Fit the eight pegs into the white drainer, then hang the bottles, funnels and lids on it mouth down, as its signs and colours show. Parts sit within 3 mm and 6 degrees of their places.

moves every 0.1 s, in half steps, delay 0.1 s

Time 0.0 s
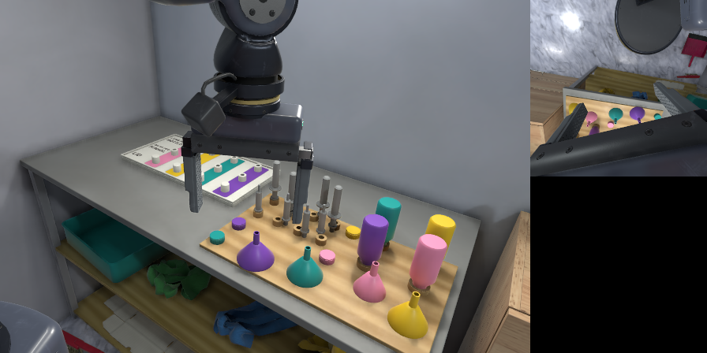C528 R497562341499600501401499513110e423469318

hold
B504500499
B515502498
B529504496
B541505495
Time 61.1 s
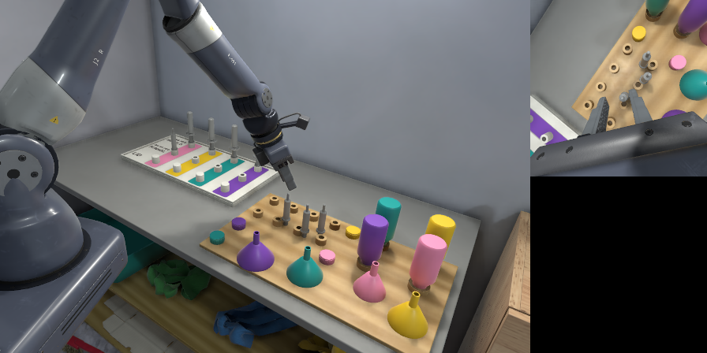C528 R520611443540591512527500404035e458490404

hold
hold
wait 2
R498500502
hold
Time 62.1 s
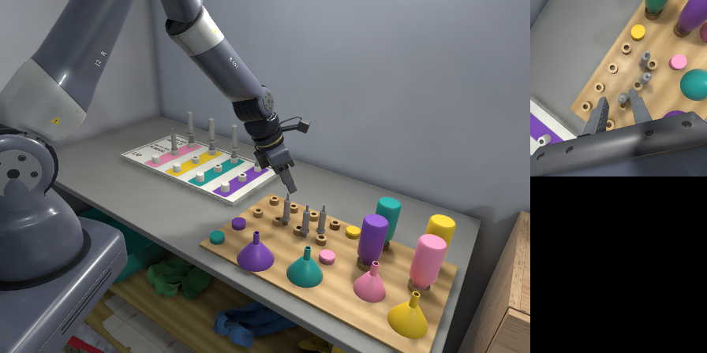C528 R520611444540591512527500404035e458491404

R500558500
R500554500
R498544500
R498532500
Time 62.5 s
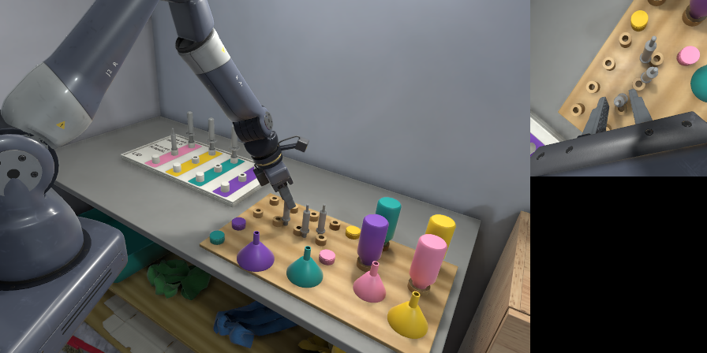C528 R520624444540591511527500404035e463497408

R498516500
hold
hold
R500498498500500500465
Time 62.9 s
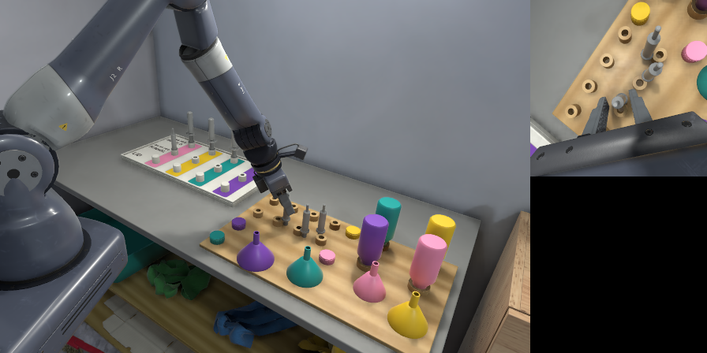C528 R520627444540591511527500404035e465500410

hold
hold
hold
hold
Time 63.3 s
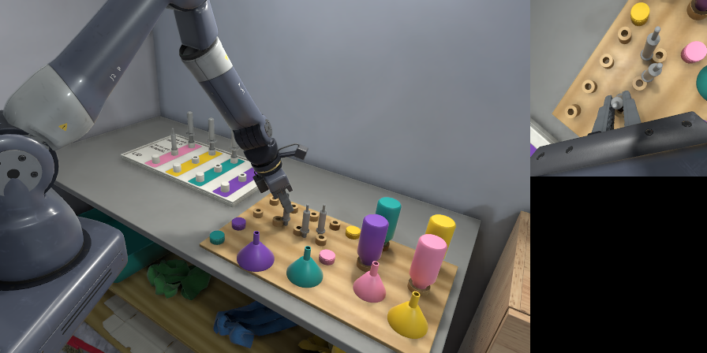C528 R520627444540591511527500404015e465500410

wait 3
R498484500
R498468502
R487462514500496498500
R473466529500492500500
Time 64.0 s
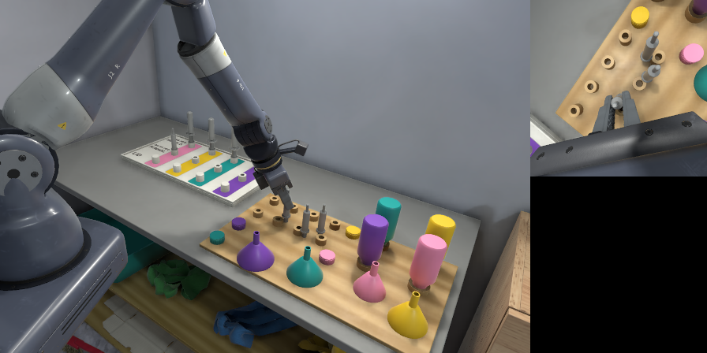C528 R520624444540591512527500404015e463498409

R454474552500488500500
R440484569500482500500
R432492577500480500500
R429494581500480500500
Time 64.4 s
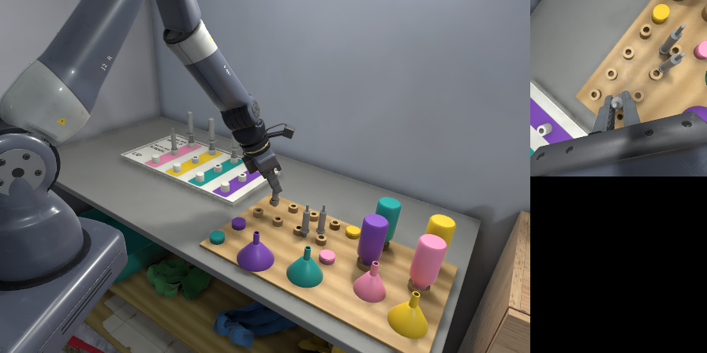C528 R511618454540591515536500407015e456494412

R427494582500480500500
R427494581500478500500
R429494581502478502500
R429494581502480502500
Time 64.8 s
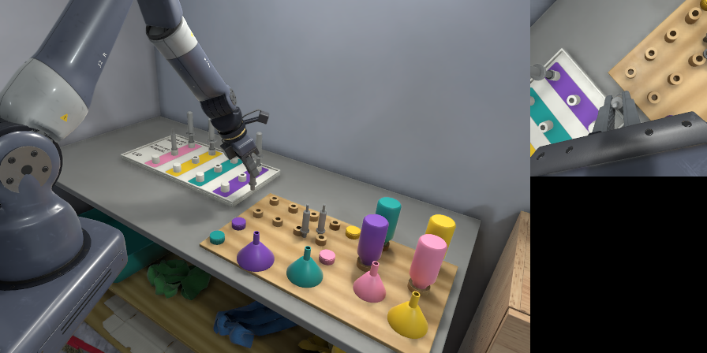C528 R496617472537591520550499413015e447495419

R430494579500480500500
R430492579500480500500
R430492577502480500500
R430494579502480500500
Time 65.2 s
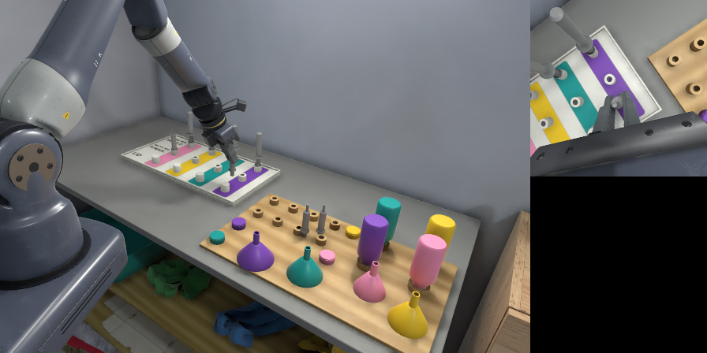C528 R480616490533591526562499422015e439497426

R429494581500478500500
R429494581500478502500
R430492579502480502500
R430494577502480500500
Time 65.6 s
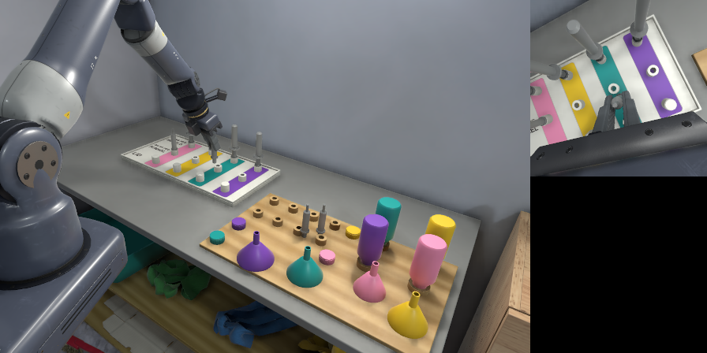C528 R465615508528591531574500433015e432501433

R435496572502482500500
R443502564500484500500
R462514543500488500500
R479522522
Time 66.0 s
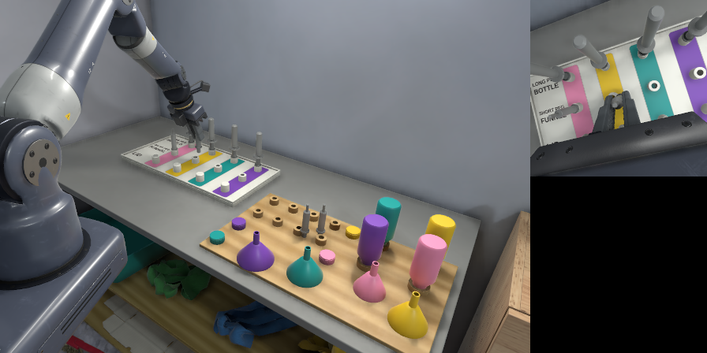C528 R451614524523591534582500443015e425508439

R492516507502496500500
R498504500
hold
hold
